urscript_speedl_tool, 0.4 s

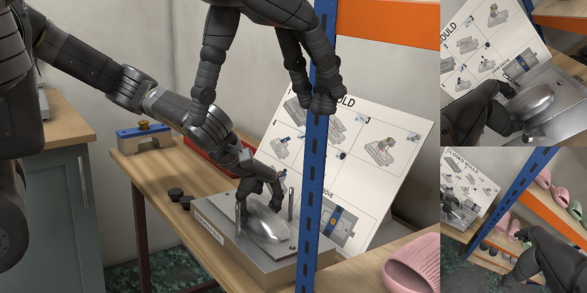R 33 118 400, 0 100 0, 92 0 40, 96, tips 15 -12 123, 21 106 124, 4 106 125, -13 107 122, -28 104 102. L 74 461 798, -1 100 -1, -88 -1 -48, 49, tips 16 -14 125, 25 -78 125, 7 -78 125, -10 -43 56, -22 -42 51. Base. Camera 524, 0 37 93, 100 1 0

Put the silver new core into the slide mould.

speedl(in_tool([0.000, -0.002, -0.001, 0.00, 0.00, 0.00]), a=5) # right
rq_move(0) # right
set_thumb([0.000, 0.000, 0.000]) # right
set_index([0.000, 0.000, 0.000]) # right
set_middle([0.000, 0.000, 0.000]) # right
set_ring([0.000, 0.000, 0.000]) # right
set_little([0.000, 0.000, 0.000]) # right
speedl(in_tool([0.000, 0.000, 0.002, 0.00, 0.00, 0.00]), a=5) # left
rq_move(117) # left
set_thumb([-0.009, 0.115, 0.039]) # left
set_index([0.006, -0.064, 0.014]) # left
set_middle([0.002, -0.063, 0.019]) # left
set_ring([0.000, 0.000, 0.000]) # left
set_little([0.000, 0.000, 0.000]) # left
set_base([0.000, 0.000, 0.000])
